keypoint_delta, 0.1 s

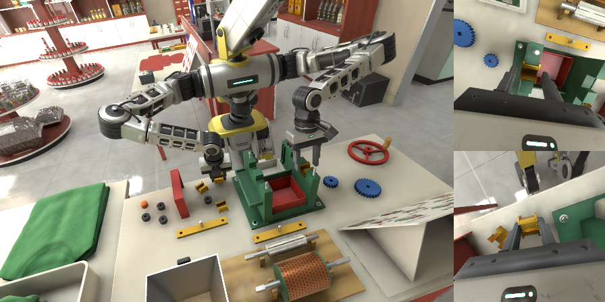R -101 629 609, -2 98 21, 99 0 12, 35. L 196 495 508, 5 98 -20, -97 0 -25, 50. Base. Camera 661, -7 63 77, 99 11 0

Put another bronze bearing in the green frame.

R508461492535500505466500497 L510484510500500500500500500 B500500500
